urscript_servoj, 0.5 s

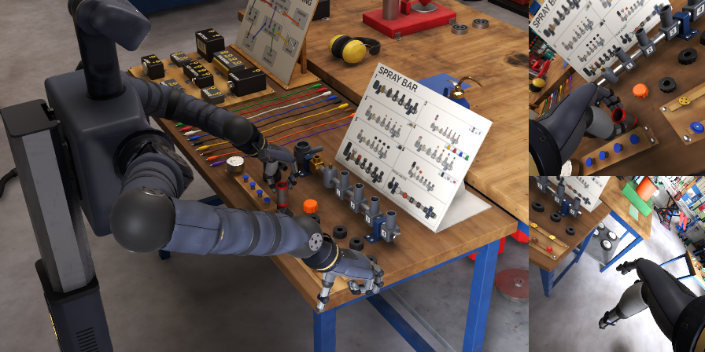R joints 43 124 -69 130 83 -24 20, 335 -470 1021, 0 0 -100, 100 1 0, 96, tips 15 -12 123, 24 105 124, 6 106 125, -10 40 66, -22 39 59. L joints 51 31 -75 120 21 -93 77, 473 63 917, 2 0 -100, -100 0 -2, 24, tips 15 -25 124, 24 -65 125, 6 -64 125, -10 -40 62, -21 -39 57. Torso joints 743. Base. Camera -232 -1348 1985, 35 76 -55, 89 -45 -5
servoj([0.7495, 2.1558, -1.1959, 2.2692, 1.4520, -0.4121, 0.3494]) # right
rq_move(0) # right
set_thumb([0.015, -0.012, 0.123]) # right
set_index([0.024, 0.105, 0.124]) # right
set_middle([0.006, 0.106, 0.125]) # right
set_ring([-0.010, 0.040, 0.066]) # right
set_little([-0.022, 0.039, 0.059]) # right
servoj([0.8962, 0.5436, -1.3010, 2.0950, 0.3619, -1.6215, 1.3450]) # left
rq_move(190) # left
set_thumb([0.015, -0.025, 0.124]) # left
set_index([0.024, -0.065, 0.125]) # left
set_middle([0.006, -0.064, 0.125]) # left
set_ring([-0.010, -0.040, 0.062]) # left
set_little([-0.021, -0.039, 0.057]) # left
set_torso([0.743])
set_base([0.000, 0.000, 0.0000])

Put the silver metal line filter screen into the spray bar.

servoj([0.7497, 2.1558, -1.1957, 2.2703, 1.4501, -0.4124, 0.3516]) # right
set_index([0.023, 0.106, 0.124]) # right
servoj([0.9444, 0.5905, -1.2471, 2.1195, 0.4564, -1.5943, 1.2567]) # left
rq_move(229) # left
set_thumb([0.015, -0.032, 0.123]) # left
set_index([0.023, -0.062, 0.124]) # left
set_middle([0.006, -0.061, 0.124]) # left
set_ring([-0.010, -0.041, 0.059]) # left
set_little([-0.021, -0.040, 0.054]) # left
set_base([0.000, 0.000, 0.0001])
